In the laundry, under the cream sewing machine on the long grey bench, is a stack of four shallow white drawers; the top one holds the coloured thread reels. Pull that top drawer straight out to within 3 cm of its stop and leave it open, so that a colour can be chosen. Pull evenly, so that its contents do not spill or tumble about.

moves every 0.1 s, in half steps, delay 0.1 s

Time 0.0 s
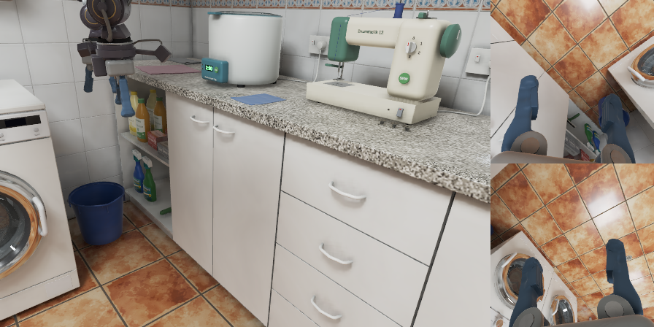C524 R440545417502600507544505410072e445466363 L402550481503599488403506524072e378453521

hold
B502497500
B508489500
B516479500
B524468500
B530459500
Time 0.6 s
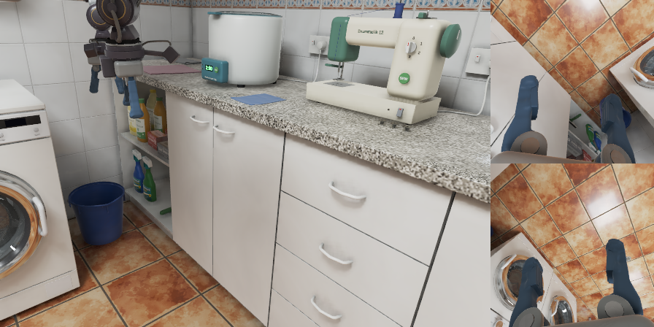C524 R446545415502600507544505410072e450466362 L409550479503599488403506524072e382453520

B535452500
B539448500
B540447500
B539447500
B537450500
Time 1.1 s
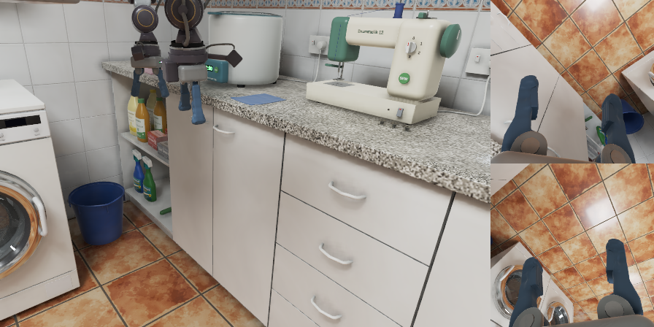C524 R478544409502600507544505410072e479466356 L440550473503599488403506524072e412453514

B533456500
B527464500
B520473500
B512483500
hold
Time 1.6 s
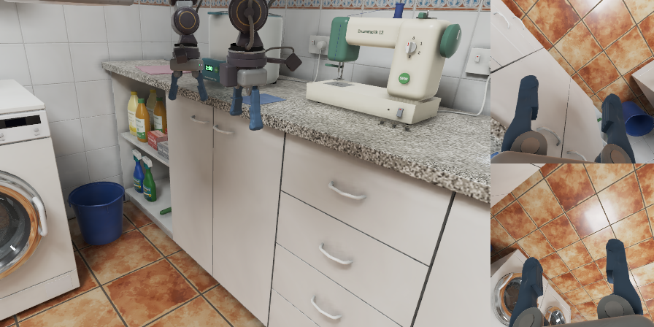C524 R502544403502600507544505410072e507466350 L465550467503599488403506524072e440453508

hold
hold
hold
hold
hold
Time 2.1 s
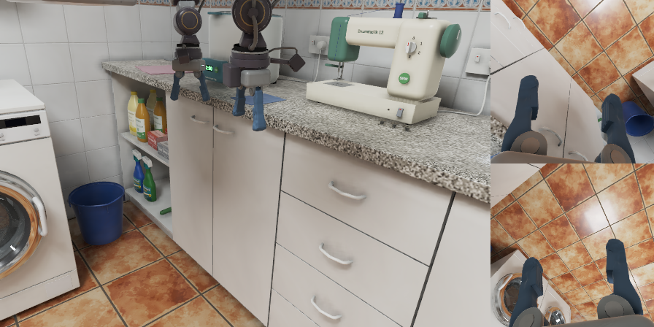C524 R502544403502600507544505410072e507466350 L464550467503599488403506524072e439453508

R514512508508514499460
R531526515518526498460
R548542525527538497460
R559550528530540497463
R567554531531542495500
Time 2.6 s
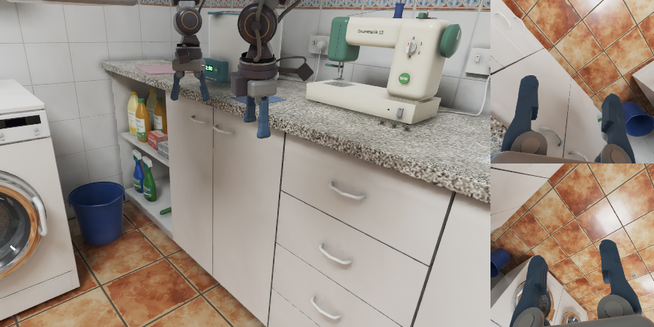C524 R508550407505598518528516405051e503470346 L464550467503599488403506524072e440453508

R571556532529542494500
R571556532529542494500
R573556533529542494500
R573556533531542495500
R571556532532542493500
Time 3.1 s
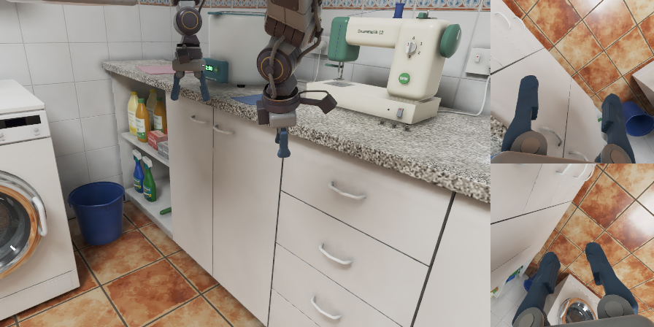C524 R523562413516593534500534406030e509468353 L464550467503599488403506524072e440453508

R571556532532542493500
R570556533531542495500
R569556535531542495500
R566556538531542495500e514570549
R562558540531542495500e492590519
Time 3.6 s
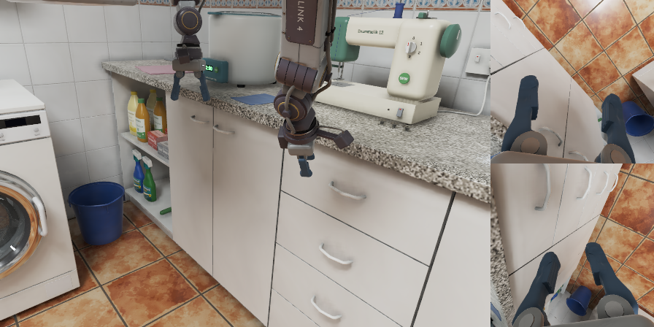C524 R538574420531583545475553419030e517474367 L464550468503599488403506524072e440453508

R563558539531542495500e471608499
R564556534531542495500e459614495
R567554531531544495500e452614505
R558550529531544495500e451608514
R545544523528542496500e450596521
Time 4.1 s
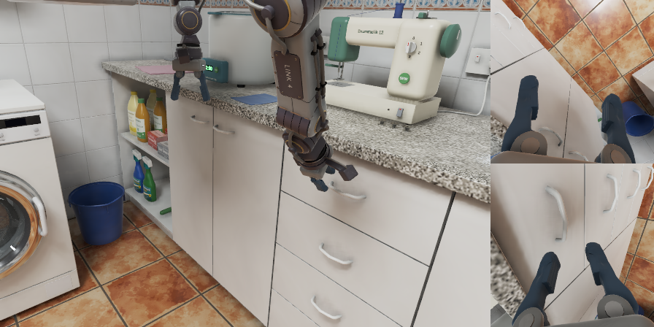C524 R551586428548572551456570443030e510496369 L464550467503599488403506524072e440453508

R528530513520532497500e462564515
hold
hold
hold
hold
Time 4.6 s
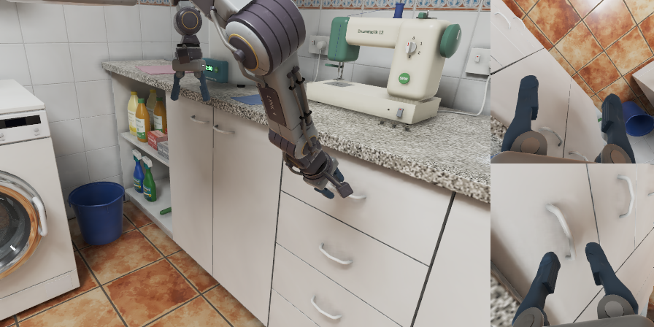C524 R555589430556567549450575456030e505504371 L464550467503599488403506524072e440453508

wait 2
R513514512
R526528522
R535538530e482544559
R533538529e477546562
R525532523e477538555
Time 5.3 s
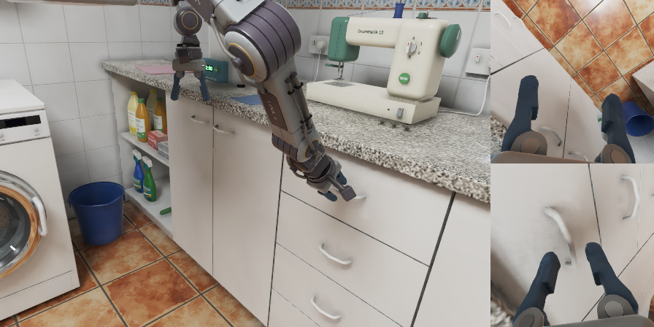C524 R559594434556566550450575456030e503510379 L464550468503599488403506524072e440453508

R518524516
R510514510
hold
hold
hold
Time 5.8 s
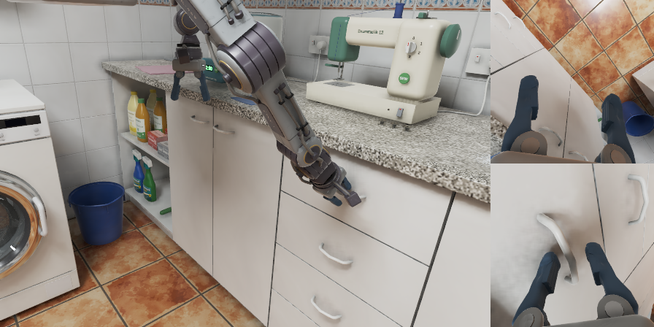C524 R562598436556567549450575456030e501514385 L464550468503599488403506524072e440453508

hold
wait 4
R500500500500500500470
hold
hold
hold
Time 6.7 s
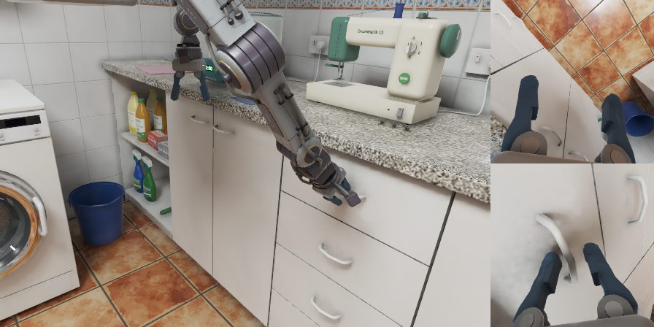C524 R562598436556567549450575456018e501514385 L464550468503599488403506524072e440453508

hold
hold
hold
hold
hold
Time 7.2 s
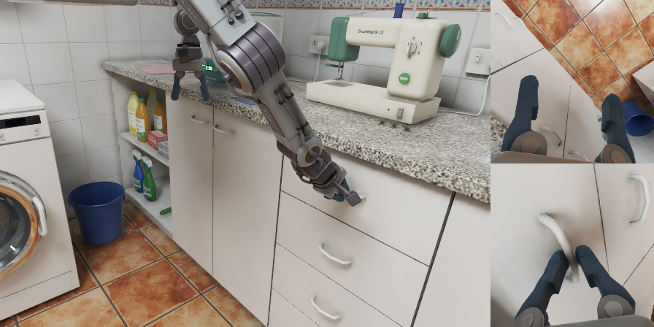C524 R562598436556566549450575456009e501514385 L464550468503599488403506524072e440453508

hold
R492502494
R484502488
R472502477e493500463
R459502465e487498443
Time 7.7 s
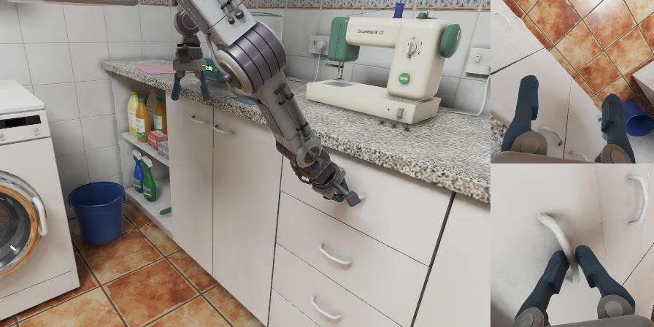C524 R561598435556566549450575456009e501514383 L465550468503599488403506524072e440453508

R442502451499498502500e478496428
R432502441498498503500e477490419
R423502432
R415504423498500503500
R408504419
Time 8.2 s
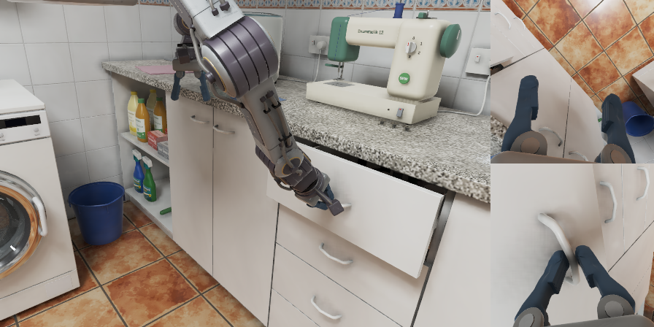C524 R547598423556567549450574455009e496511366 L464550468503599488403506524072e440453508

R405504416498500503500
R405504416
R405504416496498505500
R405504416
R405504416
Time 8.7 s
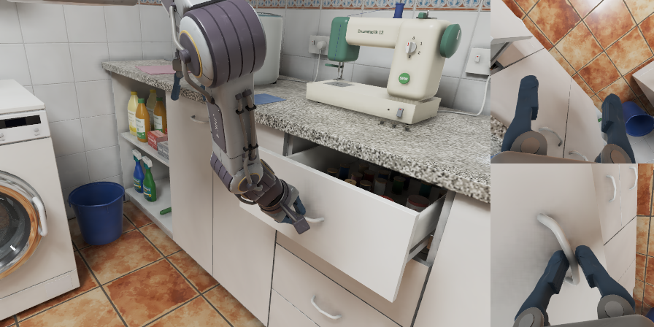C524 R527598405555569548448573455009e491506354 L464550468503599488403506524072e440453508

R403504415498500503500
R403504415
R403504415496500505500
R403504415e461494469
R402504414e454498472
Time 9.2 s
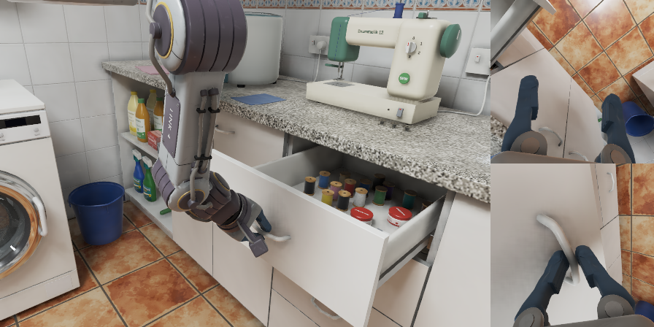C524 R508598388554570547447571454009e485504347 L465550468503599488403506524072e440453508

R403504412498500503500e450500474
R403504415495500504500
R411504421
R420504430
R431504438
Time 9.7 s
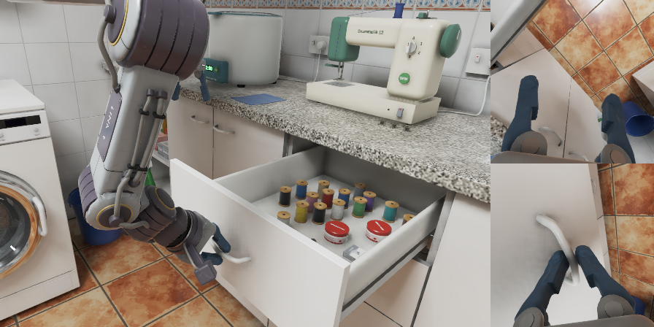C524 R489598372553571546446570453009e475504342 L464550468503599488403506524072e439453508

R442504448498500503500
R452504458
R462504467
R472504474
R480504483
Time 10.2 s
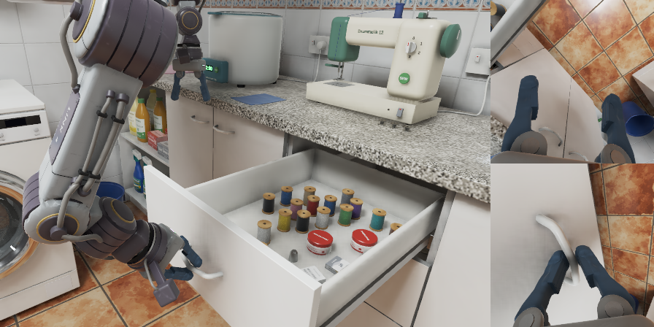C524 R480598363552572546446570453009e468505341 L464550468503599488403506524072e440453508

hold
R494504495
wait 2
R492502494496500502540
R490498493496500502540e496490492
R485490487496500502540e491484486
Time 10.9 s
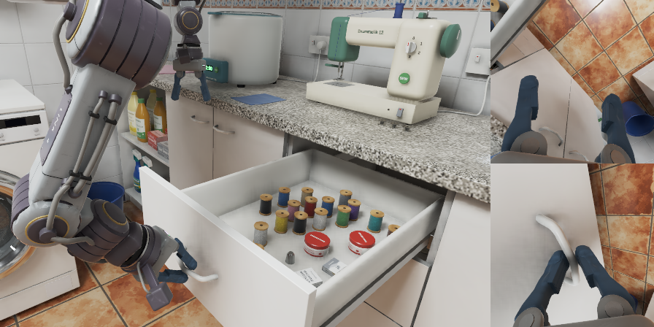C524 R479598363552572546446569453009e467505341 L465550468503599488403506524072e440453508

R477478481499500502540e488478482
R472462474500498500540e488468476
R466448468500500500540e490462473
R456436458500500500540e488458472
R450430454500500500532e489458475
